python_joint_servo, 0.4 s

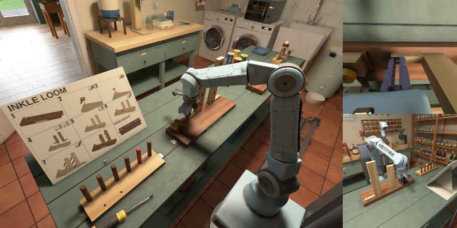R joints 26 19 40 99 -38 80 162, 512 34 53, -1 -4 -100, 24 -97 4, 9. Torso joints 274. Camera 140 576 601, 51 -57 -65, -72 -70 5
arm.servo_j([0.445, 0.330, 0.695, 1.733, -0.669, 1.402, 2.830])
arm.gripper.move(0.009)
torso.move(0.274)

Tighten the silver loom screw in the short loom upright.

arm.servo_j([0.502, 0.353, 0.783, 1.729, -0.714, 1.413, 2.573])
arm.gripper.move(0.020)
